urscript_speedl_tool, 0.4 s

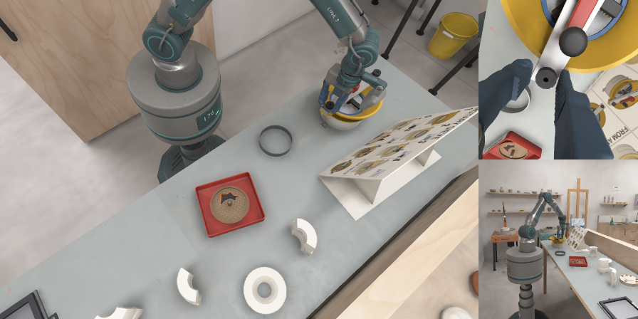R 316 779 581, 0 100 0, 75 0 -66, 36. Base. Camera 928, 0 90 45, 100 0 0

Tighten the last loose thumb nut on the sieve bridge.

speedl(in_tool([0.032, -0.017, 0.000, 0.02, 0.00, -2.24]), a=5)
rq_move(153)
set_base([0.000, 0.000, 0.000])
